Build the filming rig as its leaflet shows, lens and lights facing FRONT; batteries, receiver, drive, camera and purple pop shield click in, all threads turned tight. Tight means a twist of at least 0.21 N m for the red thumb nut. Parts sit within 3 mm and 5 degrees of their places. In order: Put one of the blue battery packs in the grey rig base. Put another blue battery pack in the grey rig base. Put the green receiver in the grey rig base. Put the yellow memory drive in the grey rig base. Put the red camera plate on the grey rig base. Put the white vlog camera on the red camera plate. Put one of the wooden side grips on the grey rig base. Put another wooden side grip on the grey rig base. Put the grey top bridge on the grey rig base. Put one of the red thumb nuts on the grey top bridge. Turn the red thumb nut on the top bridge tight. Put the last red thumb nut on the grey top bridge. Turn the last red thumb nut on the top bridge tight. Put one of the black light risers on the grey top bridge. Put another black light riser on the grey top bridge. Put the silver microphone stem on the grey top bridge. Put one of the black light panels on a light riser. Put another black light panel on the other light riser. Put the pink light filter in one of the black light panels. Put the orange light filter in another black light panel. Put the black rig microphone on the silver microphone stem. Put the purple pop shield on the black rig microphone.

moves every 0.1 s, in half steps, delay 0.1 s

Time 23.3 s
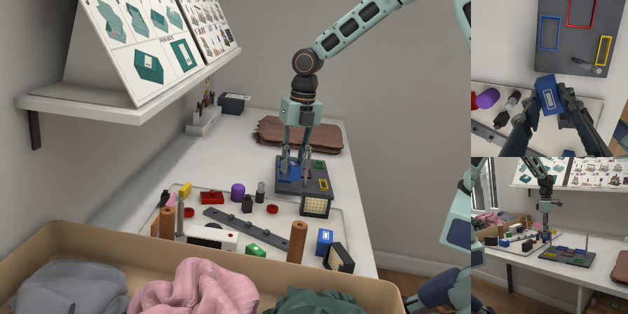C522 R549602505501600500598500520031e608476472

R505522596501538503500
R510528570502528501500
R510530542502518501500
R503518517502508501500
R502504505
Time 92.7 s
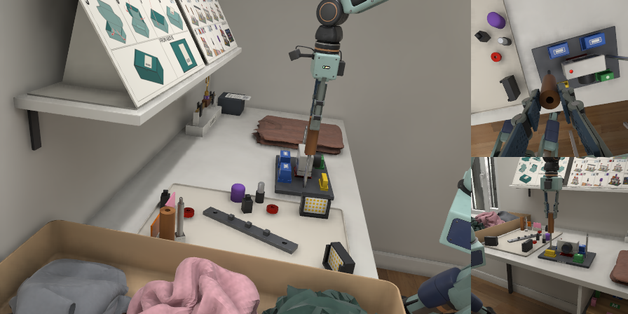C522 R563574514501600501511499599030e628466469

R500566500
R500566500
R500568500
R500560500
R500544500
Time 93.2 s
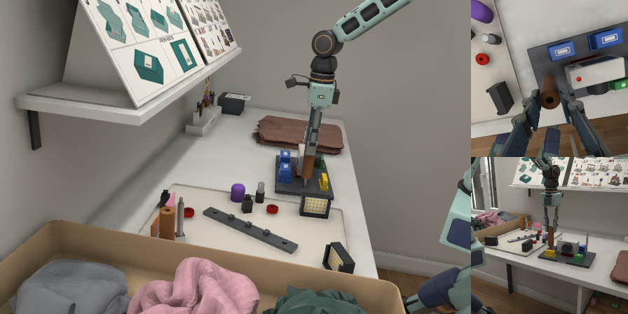C522 R563593514501600501511499599030e621470475

R500526500
hold
hold
R500500500500500500513
hold
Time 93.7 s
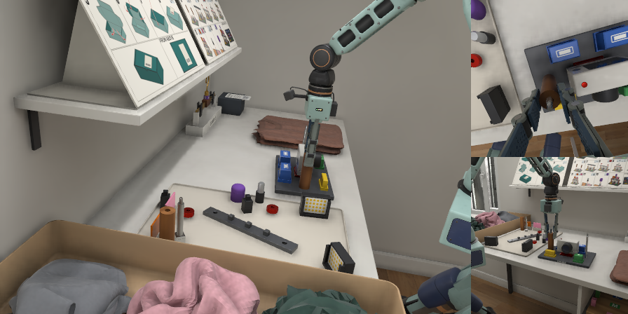C522 R563599514501600501511499599031e618472477

hold
R500500500
R500496500
R500476500
R498452499
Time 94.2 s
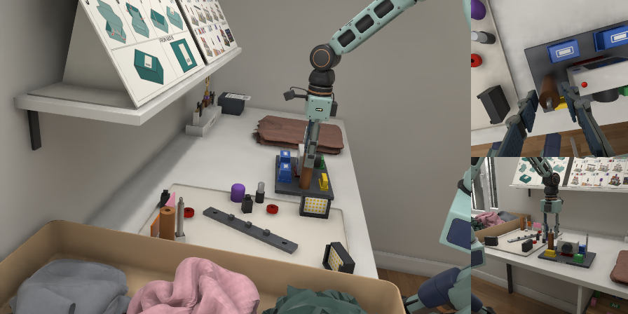C522 R563599514501600501511499599044e619472477

R494432495500502500500
R484426486499504502500
R465442465500506504500
R446466445501508507500
R432488430501512507500
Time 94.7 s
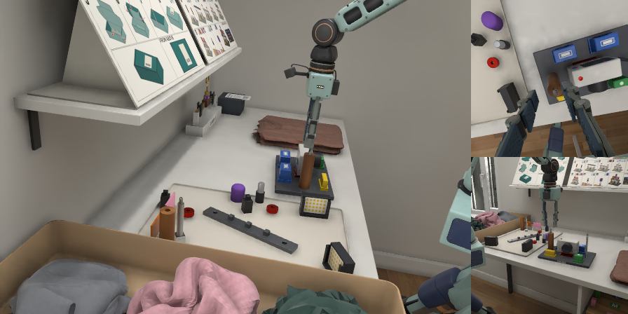C522 R559583511498600501514499599044e624468471

R428500426501512507500
R427506424500512509500
R426508421502512510500
R427508419502512510500
R428508422502512510500
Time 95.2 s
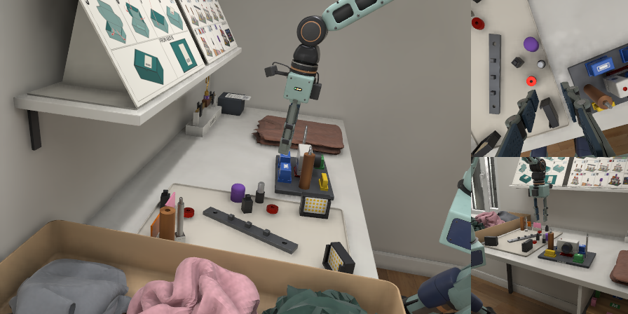C522 R537583488491599504526498596044e616470463

R429510423502512510500
R428510422502512510500
R428510420502512510500
R429510423502512510500
R428510422502512510500
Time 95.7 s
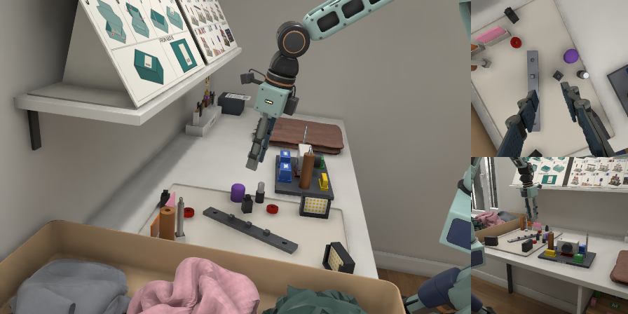C522 R519585468484598508537498593044e607473457

R429510423502512510500
R428510420504512511500
R429508423504512511500
R428506422502512510500
R428506422503512508500
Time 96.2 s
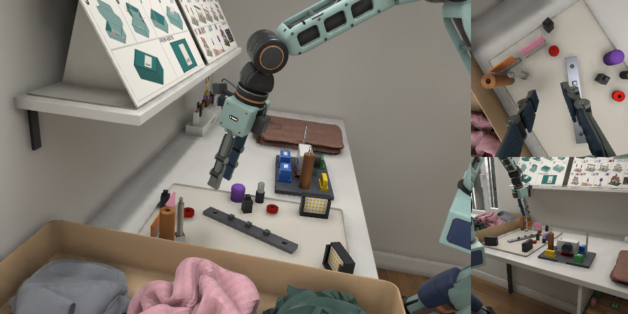C522 R499588446477596514548499588044e594482445

R429508424505512509500
R432508430505510509500
R446512450502508505500
R462516468500504504500
R481510485500502504500
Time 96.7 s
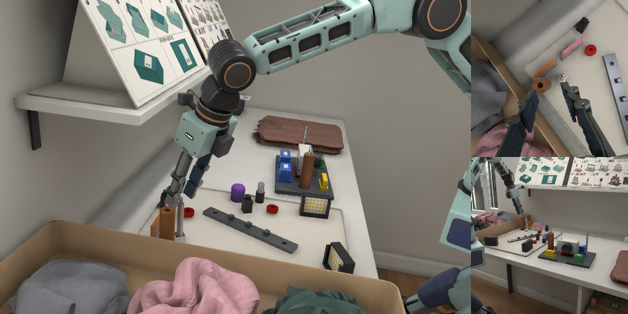C522 R481590427473594520557499582044e582498431

hold
hold
R501502503
R499502502
R496506505
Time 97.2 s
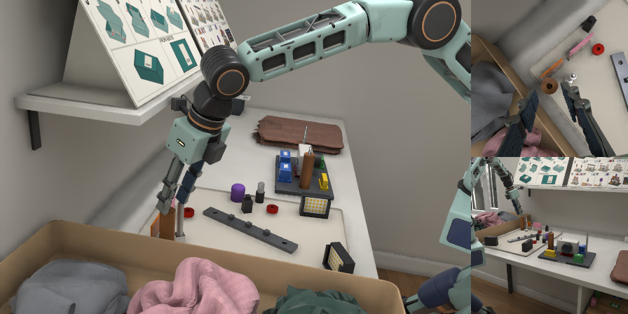C522 R479591425472594520557500582044e580500430

R492514508
R491526509
R490536509
R490538509
R490534507
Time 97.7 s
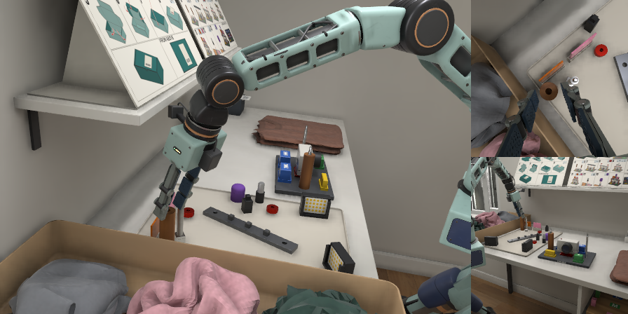C522 R477596427472594520557500582044e578503430

R494518504
R497506501
hold
hold
R502500501500500500477
hold
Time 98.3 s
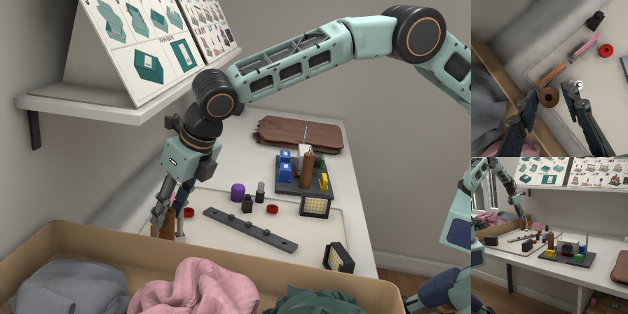C522 R475601428472594520557500582044e576506430

hold
hold
hold
hold
hold
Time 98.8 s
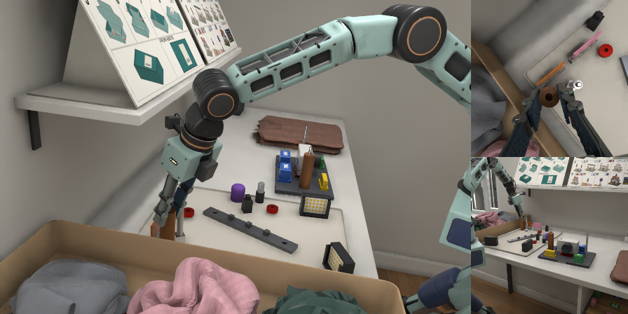C522 R475601428472594520557500582029e576506431

hold
R503488497
R511468490501498498500
R527454493501496498500
R549452504498496499500
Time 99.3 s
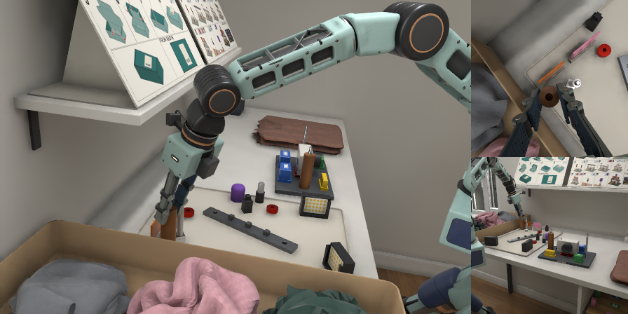C522 R477598427472594520557499582029e578504430

R564458528e550424531
R571464558499498497500
R568472578
R564476583
R562476587501502498500
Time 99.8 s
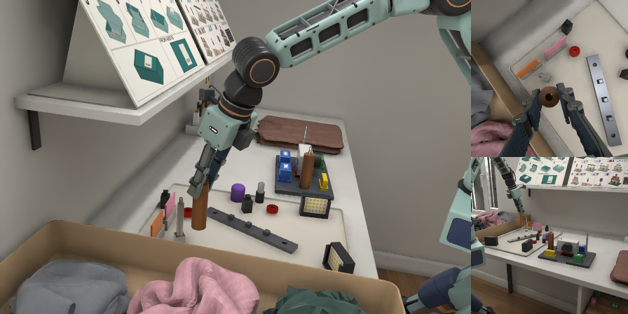C522 R493587438471594518555500584029e591485438

R559476588
R558478591501502498500
R556478591
R558478591
R558478591
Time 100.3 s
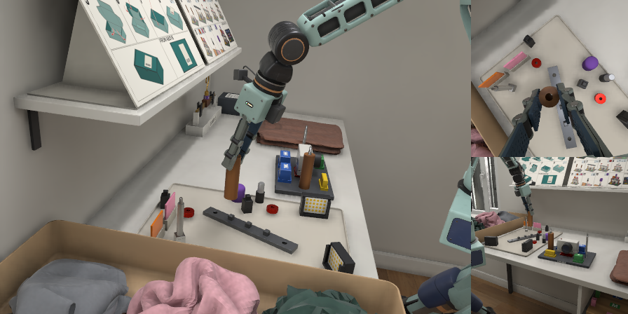C522 R509581462472594519556500583029e606473449

R556478591
R555478592501502498500
R553478592
R554478594502502501500
R555478592
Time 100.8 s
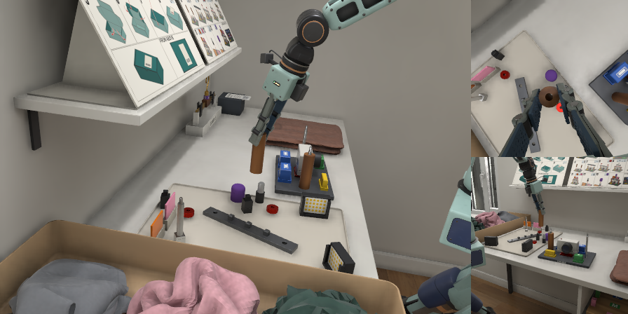C522 R526575490473594519556500583029e621466458

R555480592
R553480592501502498500
R552480593
R554478594
R554480594502502501500
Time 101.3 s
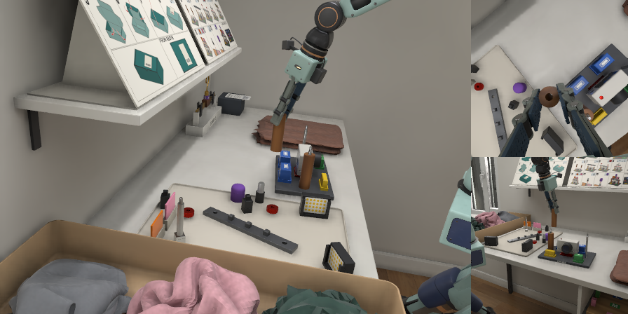C522 R540570513473594519557500582029e628465462

R553482592
R552482593500502500500
R554482596500502500500
R555484592
R553484592503502499500
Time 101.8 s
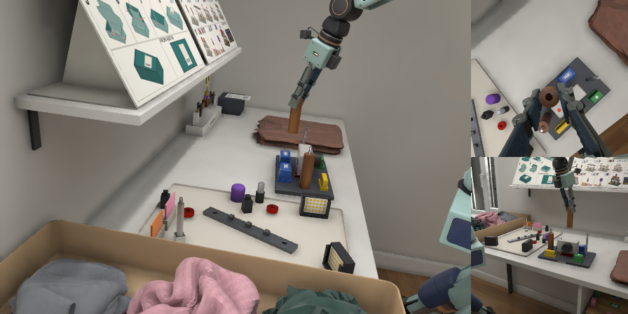C522 R555564540472594519558500582029e632465468

R551488591503504499500
R545498577
R534508557
R519510530
R506506511
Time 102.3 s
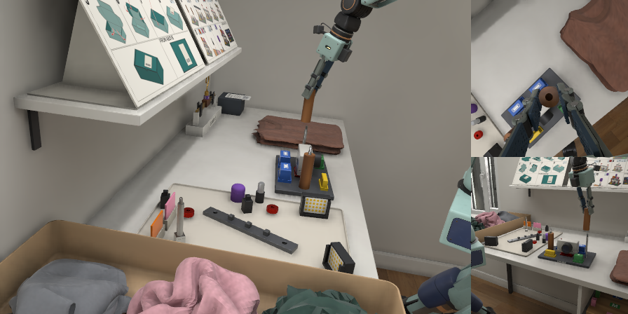C522 R568563562473594520559499581029e632468478

hold
hold
hold
R503502499
R506508496
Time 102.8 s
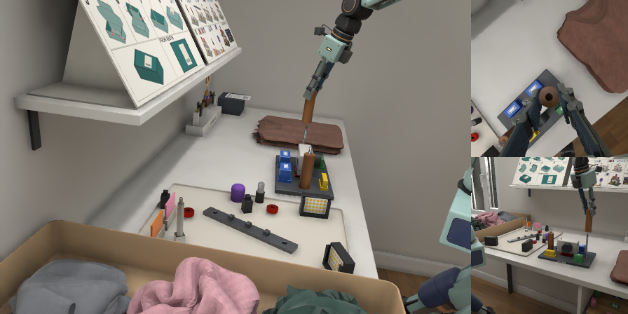C522 R568564563473594521559499580029e632468478

R503510497
R501508498
R500510500
R500514500
R500526500
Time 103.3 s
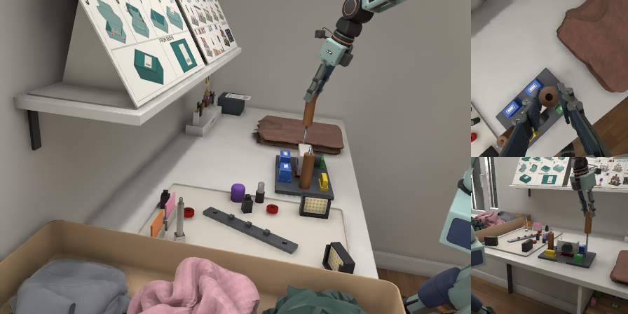C522 R569566562473594521559499580029e632468478

R500540500
R500554500501500503500
R500564500
R500568500500500500500
R500568500
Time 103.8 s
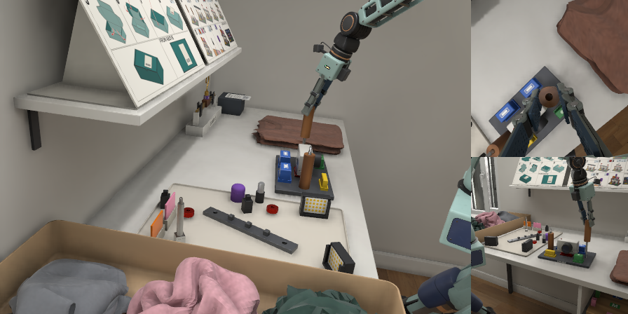C522 R569578562472594521559499581029e630470482

R501568498
R501566498
R500552500
R500538500
R500518500
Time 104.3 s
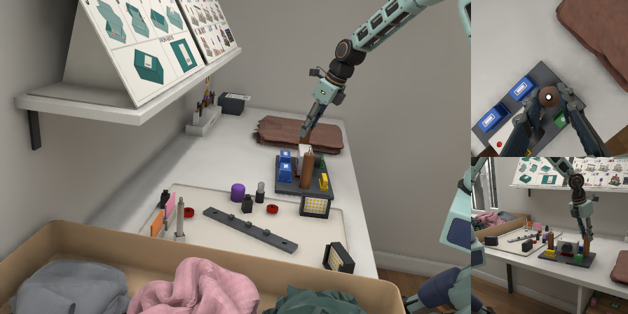C522 R569596562473594521559499581029e626476490

hold
hold
hold
R500500500500500500518
hold
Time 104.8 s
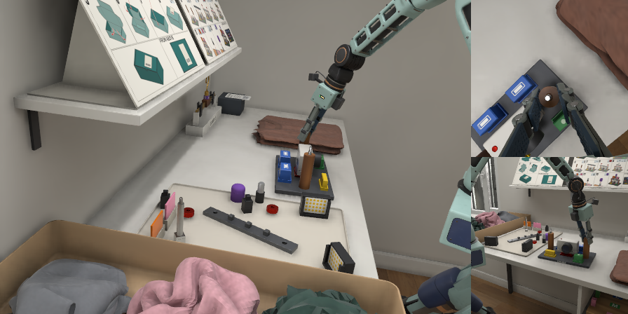C522 R569599562473594521559499581029e625476491

hold
hold
hold
hold
R500486500
R500462500
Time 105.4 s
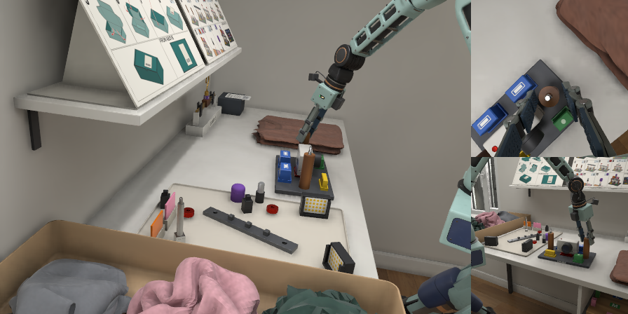C522 R569598562473594521559499581047e625476491

R500442496
R497428488
R490438467497500497500
R482462442496500494500
R470488419494500493500
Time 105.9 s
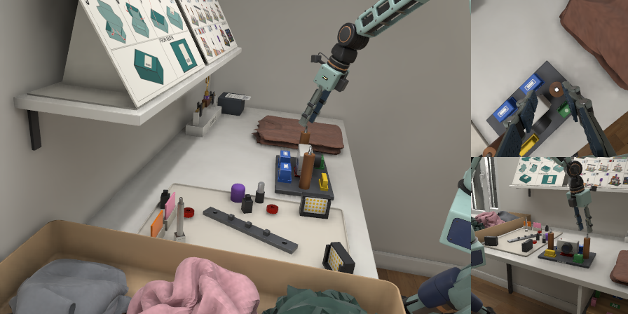C522 R568583557474594520559499580047e628471483

R465508408494502493500
R462520404493500490500
R457524404493498490500
R455524405494498493500
R456528406494500493500
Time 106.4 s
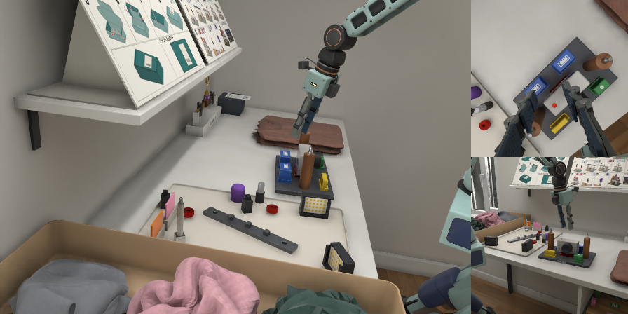C522 R557586531481597515559499581047e624468472

R456528408494500495500
R455530405494498495500
R456528408494498493500
R454528407494498493500
R451528408494498493500
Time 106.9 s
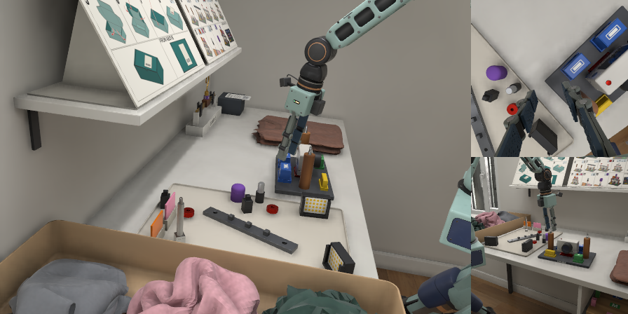C522 R545594506487599511559499581047e616470466

R453528409494498495500
R454528407494498495500
R453528409494500495500
R455528410494500493500
R454528407494498493500
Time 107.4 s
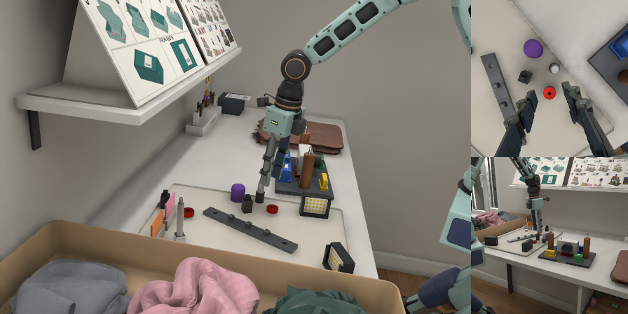C522 R532602480493600505558499581047e604476460

R453526409494498495500
R456526412494498495500
R462528424495498496500
R473528447497500497500
R486520472
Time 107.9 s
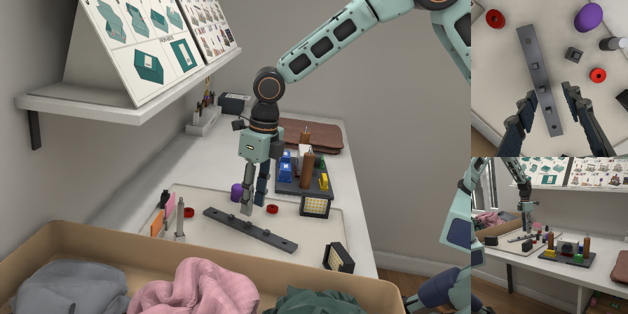C522 R520609457499600501557499582047e591485452

R496510489
hold
hold
hold
R497508501
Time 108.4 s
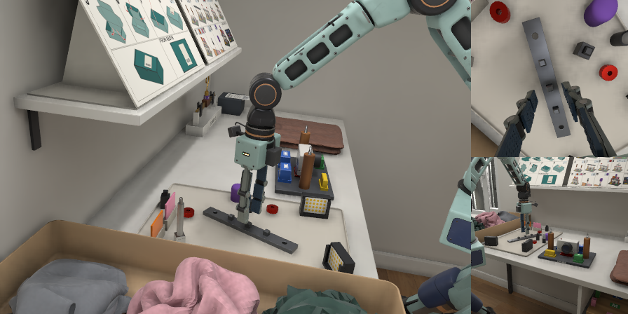C522 R519611455499600501557500582047e589487451

R497516503502498501500
R498528504
R499534502
R499534502
R500530500
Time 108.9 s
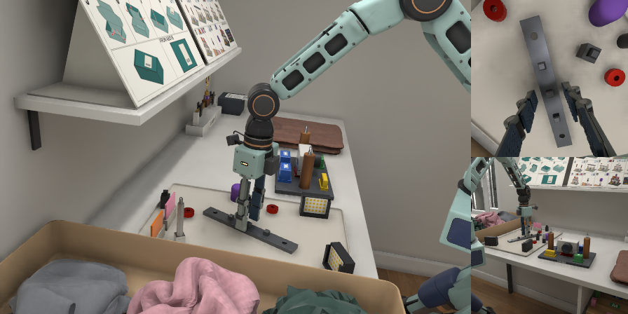C522 R519618455499600501556499583047e586490451

R500518500
hold
hold
R500502500500500500473
hold
hold
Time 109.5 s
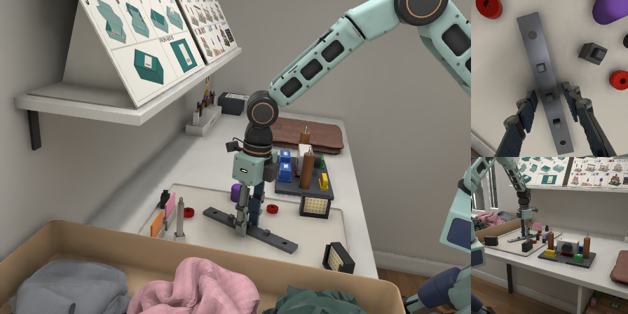C522 R519621455499600501556500583047e584492451

hold
hold
hold
hold
hold
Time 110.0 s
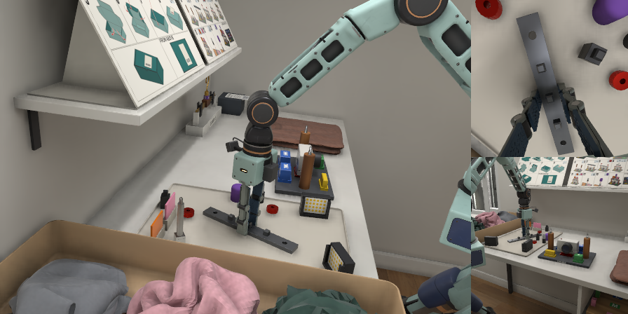C522 R519621455499600501556499583031e584492451

R502490501500502500500
R504468506
R510444522500508500500
R521430542500516500500
R530432560500522500500
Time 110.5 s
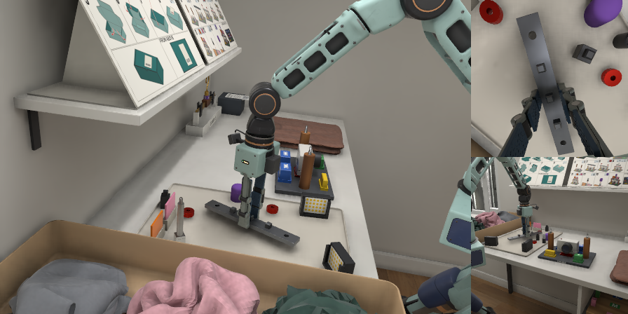C522 R520615457499600502559499581031e588488451

R535440573500528500500
R537450578500530500500
R540456581500530500500
R541458584500532500500
R542460587501532498500
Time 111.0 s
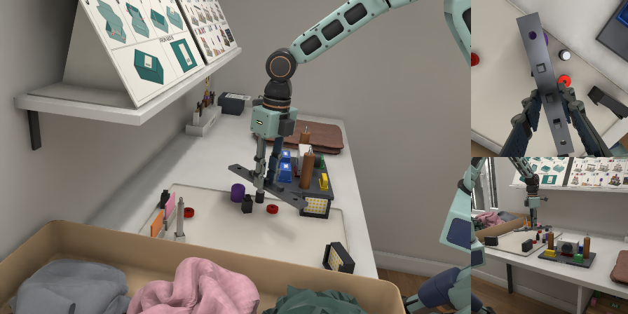C522 R530599477498600501577500563031e600478457

R542464582501530498500
R542466582500532500500
R545466586498532499500
R547470587498530499500
R548470585501530498500
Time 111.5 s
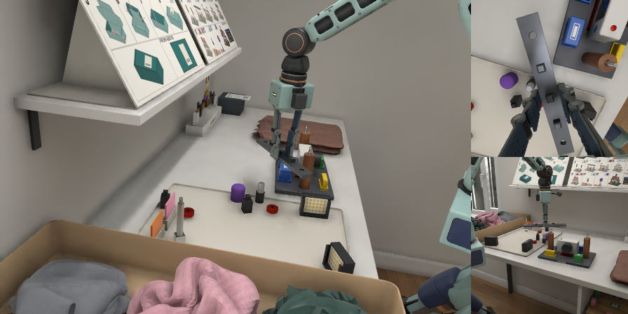C522 R542589501499600501593501537031e608474463

R549470586501532498500
R550474584500532500500
R553478583500530500500
R552482580500530500500
R554488576501528498500
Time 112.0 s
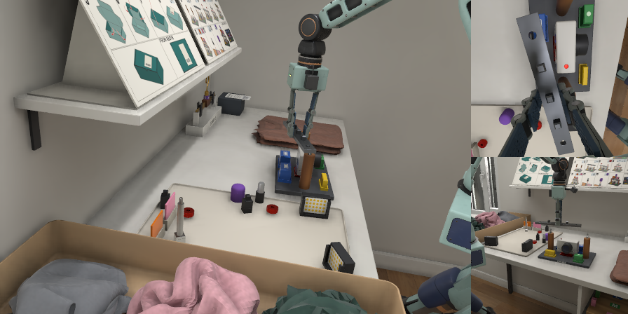C522 R556582524500600500600500507031e613473470

R545500562503522499500
R529512539502514501500
R515514520500508500500
R506508507
R500500500
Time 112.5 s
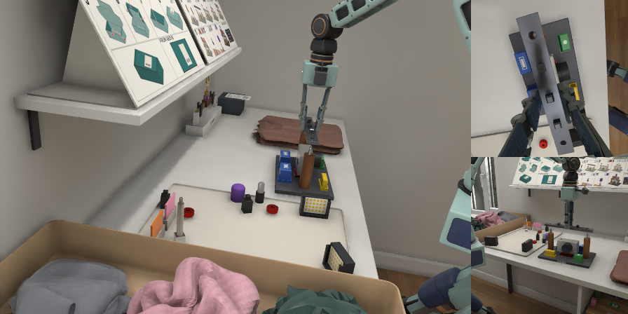C522 R566583538500600500599500489031e613474475

hold
hold
R500502500503500499500
R501506503503500497500
R501508503
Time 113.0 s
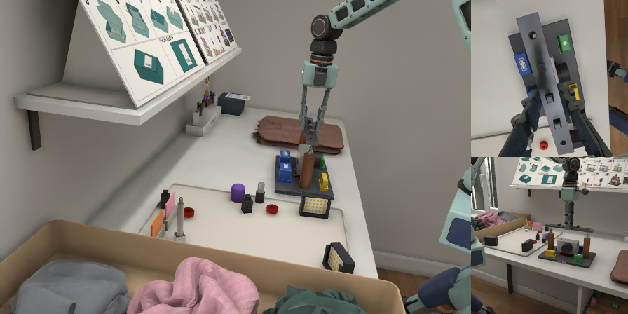C522 R566583539500600501599500489031e613474475

R500508500
R500510500
R500510500
R500510500
R500508500
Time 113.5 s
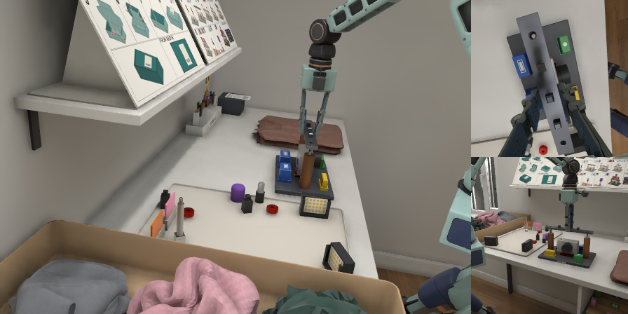C522 R566586539501600502599499489031e612475475

R500508500
R500510500
R501510498
R501510498
R500508500
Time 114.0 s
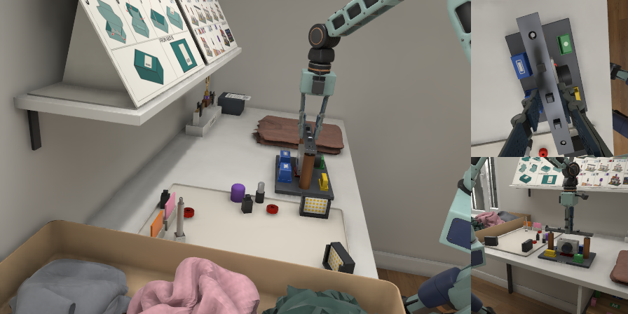C522 R566589539501600502599499489031e611476476

R500508500
R500510500
R500510500
R500506500
R500502500
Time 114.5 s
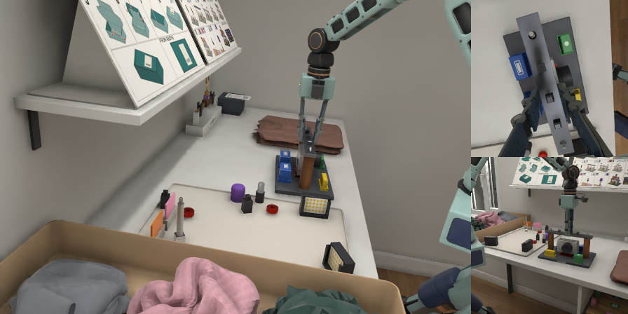C522 R566592539501600502599499489031e610477477

hold
hold
R500502500502500501514
hold
R500500500
